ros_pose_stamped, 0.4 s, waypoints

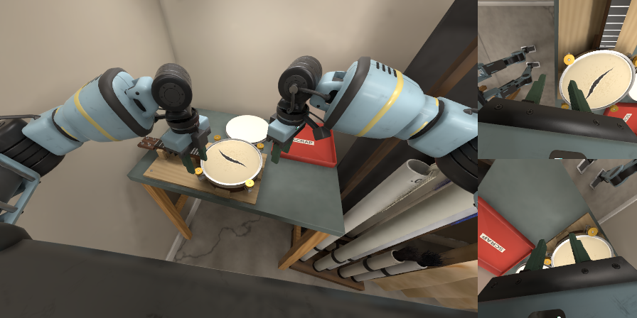R 506 -63 151, -1 -1 -100, -82 57 0, 45. L 445 167 145, -5 -5 -100, 94 -35 -3, 45. Base. Camera 165 11 501, 65 9 -75, 14 -99 0
right_pose: {position: {x: 0.5063, y: -0.0635, z: 0.1508}, orientation: {x: 0.466, y: -0.885, z: 0.001, w: 0.004}}
right_gripper: {position: 0.0449}
left_pose: {position: {x: 0.4446, y: 0.1667, z: 0.1453}, orientation: {x: 0.822, y: 0.569, z: -0.035, w: 0.004}}
left_gripper: {position: 0.0446}
base: {forward: 0.0000, left: 0.0000, turn_left: 0.000}

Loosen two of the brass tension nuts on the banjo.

right_pose: {position: {x: 0.5438, y: -0.0454, z: 0.1386}, orientation: {x: 0.023, y: -1.000, z: -0.002, w: 0.001}}
left_pose: {position: {x: 0.4540, y: 0.1743, z: 0.1315}, orientation: {x: 0.938, y: 0.345, z: -0.027, w: -0.004}}
base: {forward: 0.0000, left: -0.0002, turn_left: 0.000}
